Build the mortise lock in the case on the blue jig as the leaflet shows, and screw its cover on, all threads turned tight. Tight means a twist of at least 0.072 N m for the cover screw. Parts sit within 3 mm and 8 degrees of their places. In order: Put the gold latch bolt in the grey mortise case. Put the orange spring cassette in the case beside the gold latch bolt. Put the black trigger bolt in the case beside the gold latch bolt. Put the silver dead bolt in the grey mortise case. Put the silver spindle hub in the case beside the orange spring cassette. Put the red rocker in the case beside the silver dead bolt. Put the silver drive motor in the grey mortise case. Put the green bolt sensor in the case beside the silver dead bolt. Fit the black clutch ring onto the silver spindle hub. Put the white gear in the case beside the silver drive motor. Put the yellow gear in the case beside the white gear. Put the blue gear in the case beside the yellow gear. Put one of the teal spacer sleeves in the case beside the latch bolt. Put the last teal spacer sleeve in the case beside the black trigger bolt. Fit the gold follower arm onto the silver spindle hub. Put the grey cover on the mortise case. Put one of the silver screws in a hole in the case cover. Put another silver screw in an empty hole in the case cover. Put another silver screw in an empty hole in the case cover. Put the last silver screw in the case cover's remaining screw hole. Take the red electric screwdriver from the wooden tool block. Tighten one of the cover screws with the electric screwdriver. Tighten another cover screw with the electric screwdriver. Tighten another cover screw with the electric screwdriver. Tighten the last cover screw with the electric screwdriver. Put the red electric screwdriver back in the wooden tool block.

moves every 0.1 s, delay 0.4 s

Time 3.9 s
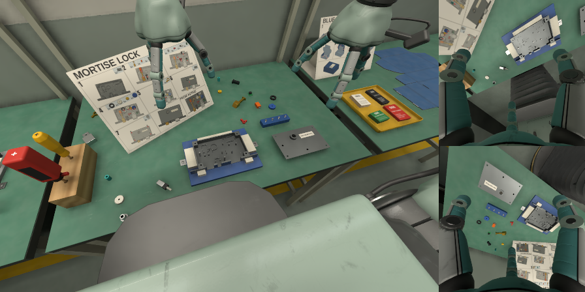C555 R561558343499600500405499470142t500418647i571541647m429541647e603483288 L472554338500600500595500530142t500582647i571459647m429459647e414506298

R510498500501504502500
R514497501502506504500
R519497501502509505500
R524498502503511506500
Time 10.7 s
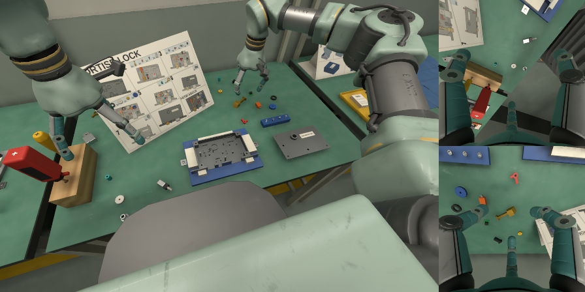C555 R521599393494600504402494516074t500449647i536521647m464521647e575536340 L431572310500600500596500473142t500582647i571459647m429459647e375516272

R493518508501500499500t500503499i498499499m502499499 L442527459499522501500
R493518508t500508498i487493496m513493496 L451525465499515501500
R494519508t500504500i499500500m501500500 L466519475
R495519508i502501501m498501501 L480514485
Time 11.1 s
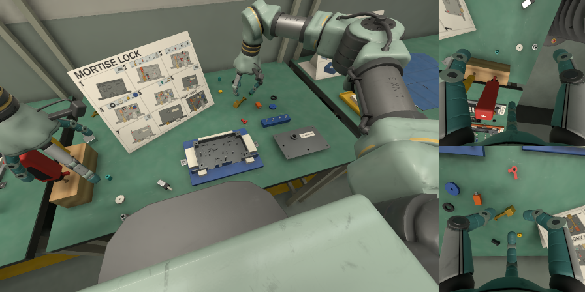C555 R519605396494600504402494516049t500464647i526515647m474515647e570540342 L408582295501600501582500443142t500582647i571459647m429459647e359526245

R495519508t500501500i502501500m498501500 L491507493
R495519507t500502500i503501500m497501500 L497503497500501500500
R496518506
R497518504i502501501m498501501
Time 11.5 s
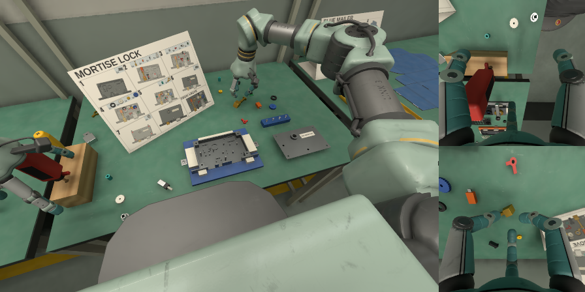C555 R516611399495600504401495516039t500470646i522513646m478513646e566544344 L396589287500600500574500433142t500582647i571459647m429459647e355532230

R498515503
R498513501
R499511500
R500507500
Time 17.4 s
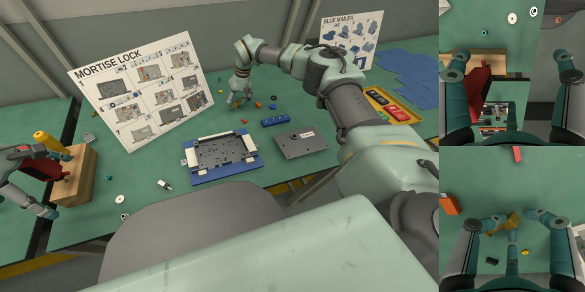C555 R516628403495600505402494521034t500480647i531518647m483511646e561554344 L395590286500600500574500432142t500582647i571459647m429459647e354533228

R484466449498477502500
R479478431497473502500
R476487420496470502500
R474494414496469501500
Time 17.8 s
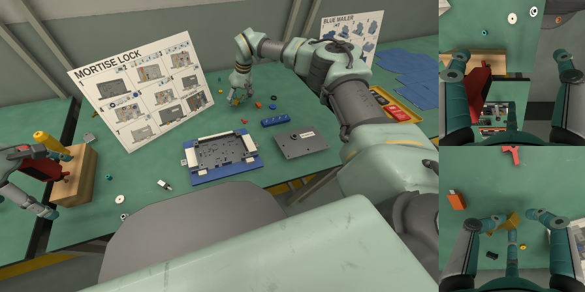C555 R516621401495600504402494518034t500480647i531518647m483511646e563550344 L395590286501600500574500432142t500582647i571459647m429459647e354533228

R472497411496468501500
R472498410496467501500
R471499410495467501500
R472499410495467501500e485497504
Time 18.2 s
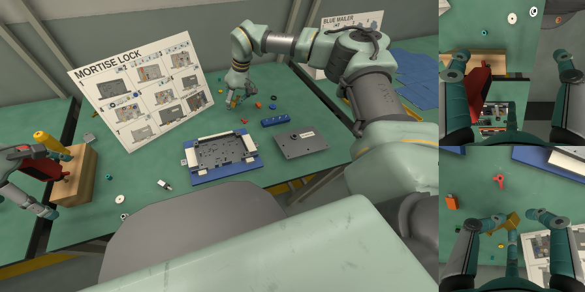C555 R510613385492600501401493493034t500480647i531518647m483511646e571545342 L395590286501600500574500432142t500582647i571459647m429459647e354533228

R472499410495467500500e476497506
R473500413495469500500
R475501419496472499500
R479506432497480500500 L501498499
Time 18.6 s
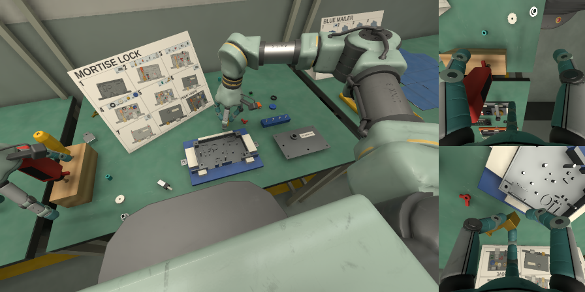C555 R501613356493600494410491458034t500480647i531518647m483511646e572544342 L395590286501600500574500432142t500582647i571459647m429459647e354533228

R484509448498488500500
R491511467
R496509482
hold
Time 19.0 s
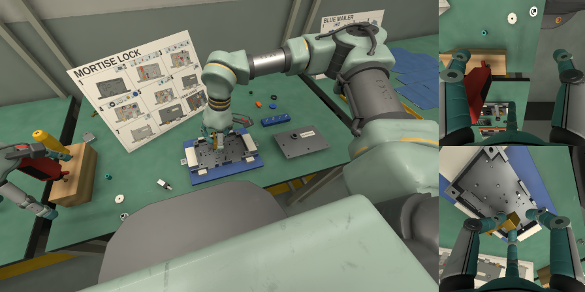C555 R494612333496599488425489435034t500480647i531518647m483511646e566542344 L395589286501600500574500432142t500582647i571459647m429459647e355533228

hold
hold
hold
R501499499
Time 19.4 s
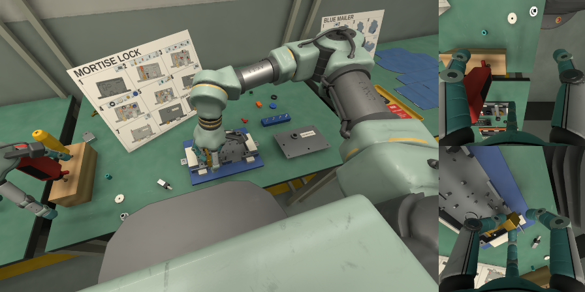C555 R490615320497599486432488428034t500480647i531518647m483511646e558546345 L395589286501600500574500432142t500582647i571459647m429459647e355533229

hold
hold
hold
R501499500
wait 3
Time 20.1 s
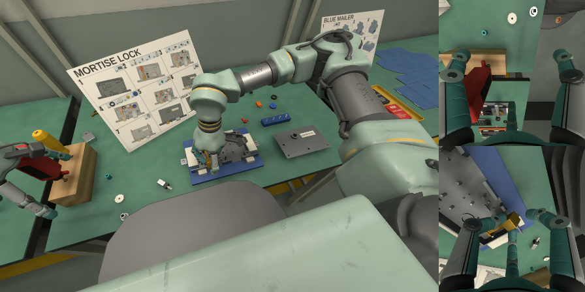C555 R489616319497599486432488428034t500480647i531518647m483511646e558546345 L395589286501600500574500432142t500582647i571459647m429459647e355533228

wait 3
R502499500503502500500
R503500501506504499500
R504500501508505498500
R504501500
R503501500
R502502499
R501503499
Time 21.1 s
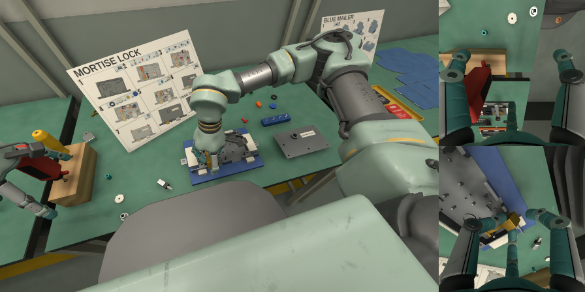C555 R490616320497599489431490429034t500480647i531518647m483511646e558546345 L395589286501600500574500432142t500582647i571459647m429459647e355533228

R501504499
R501505499
R501506499
R501505499
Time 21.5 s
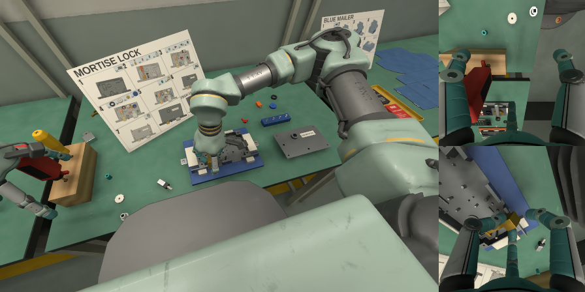C555 R490617320498600493429494430034t500480647i531518647m483511646e557545345 L395589286501600500574500432142t500582647i571459647m429459647e355533228

hold
R501501500
hold
hold
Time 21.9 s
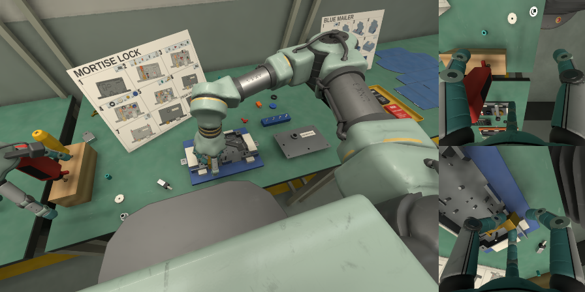C555 R490619320498600493429494430034t500480647i531518647m483511646e557546345 L395589286501600500574500432142t500582647i571459647m429459647e355533228

hold
Rt500493500m496502500
Rt500488499m493504500
Rt500485499m491506500
Rt500494500
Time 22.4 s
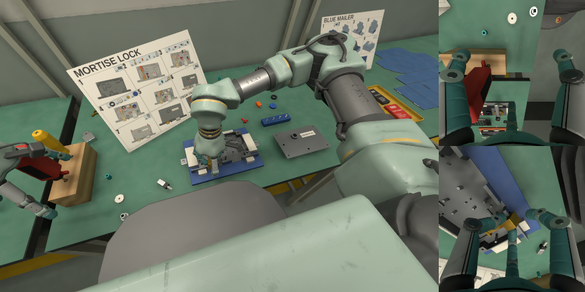C555 R490620320498600493429494430034t500480647i531518647m483511646e557547345 L395589286501600500574500432142t500582647i571459647m429459647e355533228

Rt500503500m495504501
Rt500507501m499501502
Rt500506501m503498503
R501500499t500503500m507495502
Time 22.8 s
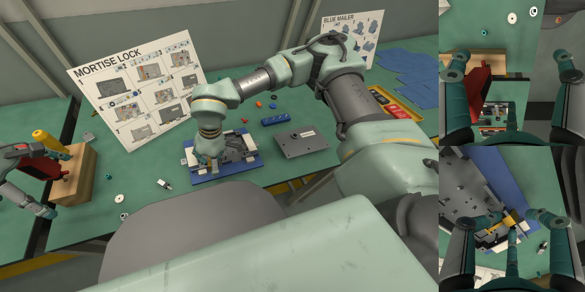C555 R490620320498600493429494430045t500469646i531518647m479513646e557547345 L395589286501600500574500432142t500582647i571459647m429459647e355533229

Rt500502500m508494502
Rm510492499
Rm507494498
Rm499500498
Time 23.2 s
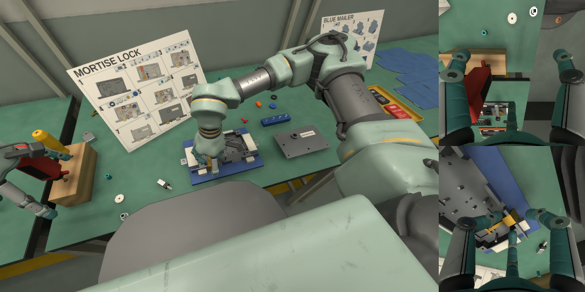C555 R490620321498600494429494430044t500473647i531518647m477515647e557547345 L395589286501600500574500432142t500582647i571459647m429459647e355533229

Rm492505499
Rm492505499
Rm492504499
R501496499m495503500
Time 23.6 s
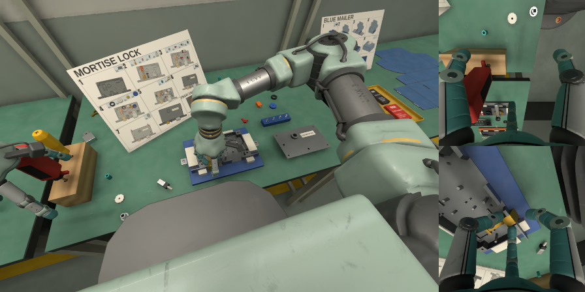C555 R490620320498600493429494430036t500475647i531518647m486509648e557547345 L395589286501600500574500432142t500582647i571459647m429459647e355533229

R501493499m495503501
R501488499m497502502
R501483499m501499501
R501481500m503498500
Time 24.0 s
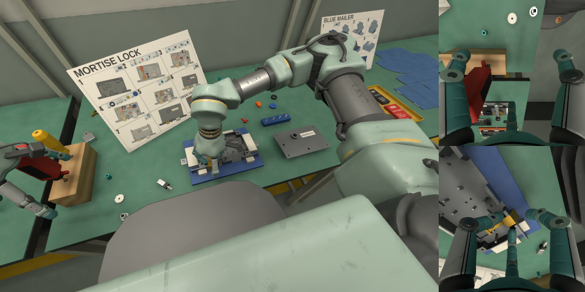C555 R490620320498600493429494430040t500475647i531518647m480512646e557547345 L395589286501600500574500432142t500582647i571459647m429459647e355533229

R501482500
R501487499
hold
R501495499
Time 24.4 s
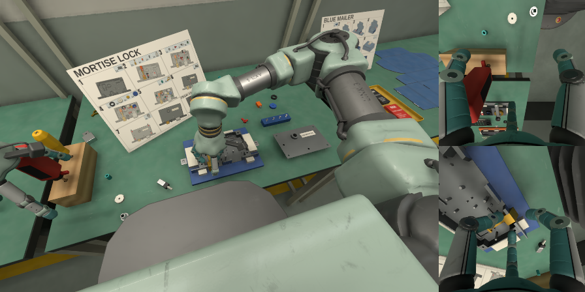C555 R490618320498600493429494430044t500475647i531518647m475515647e557546345 L395589286501600500574500432142t500582647i571459647m429459647e355533228

hold
hold
hold
hold
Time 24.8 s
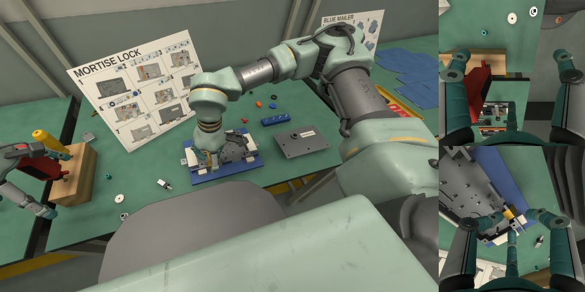C555 R490613320498600493429494430041t500475647i531518647m478513647e557543345 L395589286501600500574500432142t500582647i571459647m429459647e355533229

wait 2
R504497503t500509500i493496500m507496500
R507494510500499500500t500511500i489494500m510494500
R517493527501494499500t500506500i489494500m506496500
R527494544502487499500t500504500i489493500m505497500
R537496560503479499500t500502499i494496499m501499499
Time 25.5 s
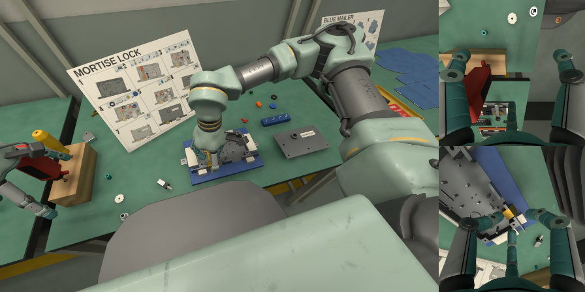C555 R490613320498600493429494430038t500477647i530517647m479512647e557543345 L395589286501600500574500432142t500582647i571459647m429459647e355533228

R543498569504473499500t500510496i491495495m511494494
R546499574504470499500t500501500i497498500m501499500
R547500575505468498500i498499501
R547500576505468499500
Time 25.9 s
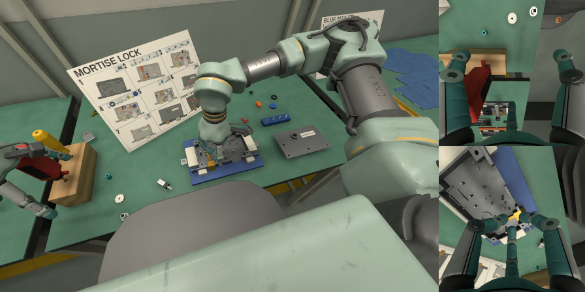C555 R495611328500600494434495425019t500485647i518510647m486508647e562540344 L395589286501600500574500432142t500582647i571459647m429459647e355533229

R547500576506467499500t500503499i497498499m503498499
R547500576506468500500t500499500i498499500m499500500
R547500576506467500500t500499500m499501500
R548500576506467500500
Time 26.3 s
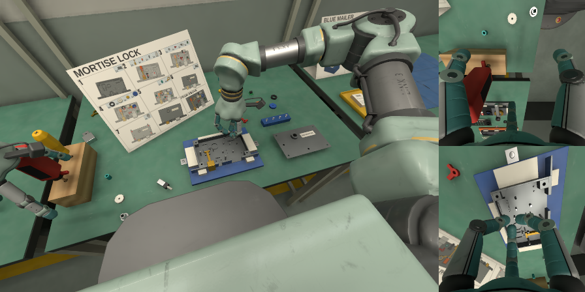C555 R509612353502600499462499407012t500487647i514508646m489506646e575536341 L395589286501600500574500432142t500582647i571459647m429459647e354533228

R548501575506467500500
R548503575506468501500
R545508572505469501500
R538518560504476501500
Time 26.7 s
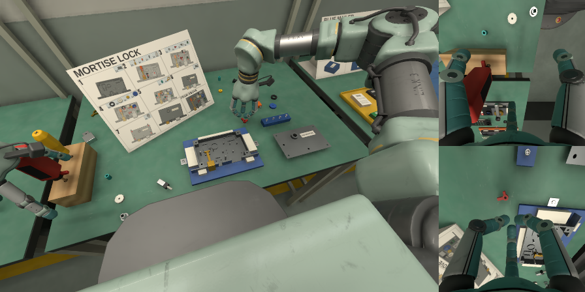C555 R522612376501600504494504400011t500486646i512507646m488507646e580535339 L395589286500600500574500432142t500582647i571459647m429459647e354533228

R529526545503483501500
R518527527
R509521513
hold
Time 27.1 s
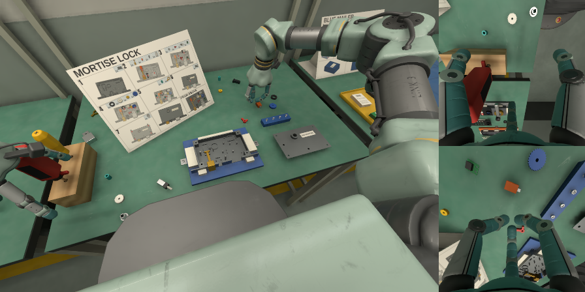C555 R534614396498600508522508403012t500486646i512507646m488507646e581537339 L395588286500600500574500432142t500582647i571459647m429459647e354533228

R501505500
hold
hold
hold
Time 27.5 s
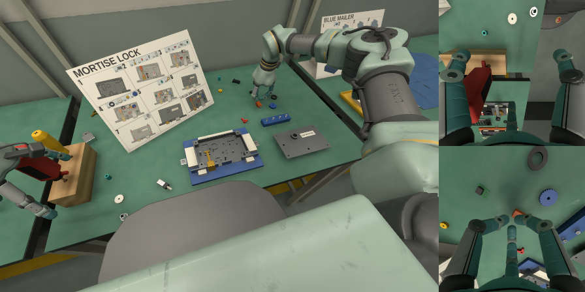C555 R539622405496599509532510406012t500486646i512507646m488507646e577544340 L395588286500600500574500432142t500582647i571459647m429459647e354533228

hold
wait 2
R500498498
hold
hold
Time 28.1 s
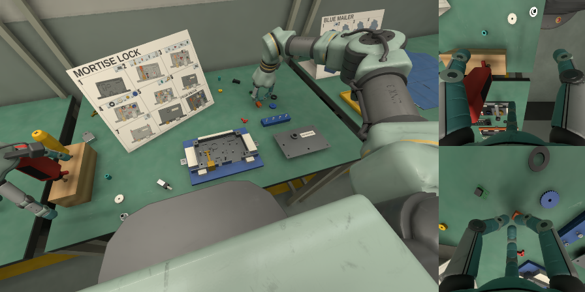C555 R539622405496599510532510406012t500486646i512507646m488507646e577545341 L395588286500600500574500432142t500582647i571459647m429459647e354533228

hold
Ri508505500m492504500
hold
Ri507504500
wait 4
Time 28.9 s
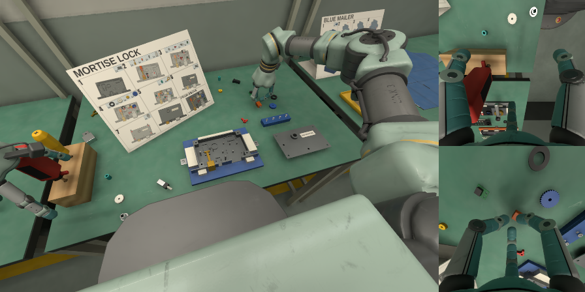C555 R539622405496599510532510406019t500486646i517510646m483509646e577544341 L395588286500600500574500432142t500582647i571459647m429459647e354533228

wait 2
R502502499
R504505500500499500500
R505511500
R504514500500498500500
R502513499
R501510499
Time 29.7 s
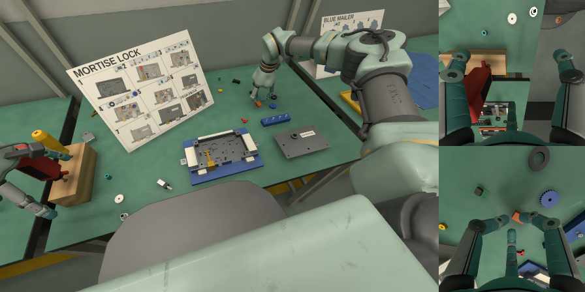C555 R539622405496599510532510406024t500486646i520512646m480511646e577544341 L395588286500600500574500432142t500582647i571459647m429459647e354533228

hold
hold
hold
hold
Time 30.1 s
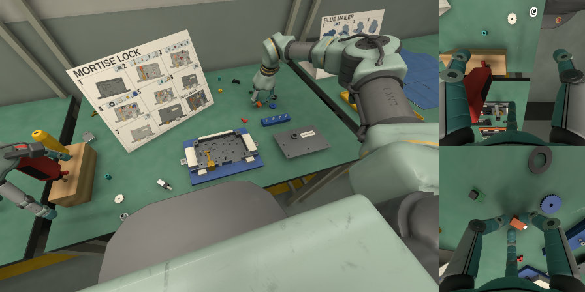C555 R540627405496599509534510406024t500486646i520512646m480511646e577547341 L395588286500600500574500432142t500582647i571459647m429459647e354533228

Rt500508499i494496500m506497500
hold
hold
Ri496498500m504498500
Rt500503499i495497499m506497499
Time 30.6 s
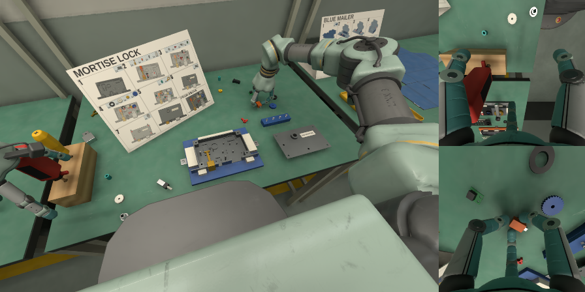C555 R540628405496599510534510407023t500487646i520512646m480511646e577548341 L395588286500600500574500432142t500582647i571459647m429459647e354533228

Rt500504499i493496499m508496499
Rt500505498i491496497m509496497
Ri489496496m510495496
Rt500506496i488495494m511495494
Ri488496493m512495493
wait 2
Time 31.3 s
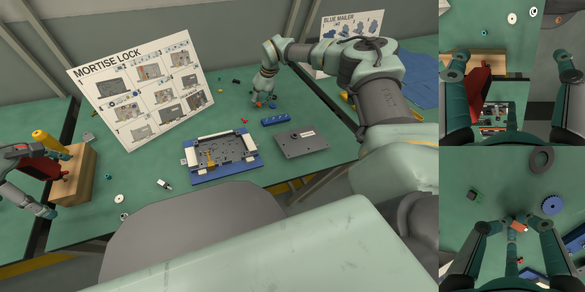C555 R540627405496599510534510407011t500493646i515508648m485508648e577548341 L395588286500600500574500432142t500582647i571459647m429459647e354533228

hold
R500492499
R499484497
R493467490501501502500
R484454479502501504500
